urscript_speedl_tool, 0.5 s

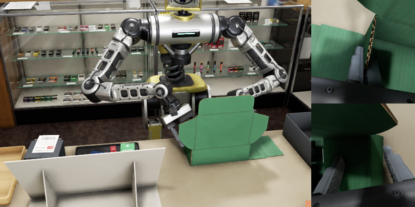R 128 720 1073, 48 82 -31, -86 37 -35, 62. L 350 795 1111, 12 79 -61, -98 0 -20, 2. Base. Camera 818, 0 47 88, 100 0 0

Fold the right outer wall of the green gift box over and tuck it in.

speedl(in_tool([-0.035, 0.012, 0.082, -0.50, 0.15, -0.05]), a=5) # right
rq_move(144) # right
speedl(in_tool([0.000, 0.000, 0.000, 0.00, 0.00, 0.00]), a=5) # left
rq_move(255) # left
set_base([0.000, 0.000, 0.000])
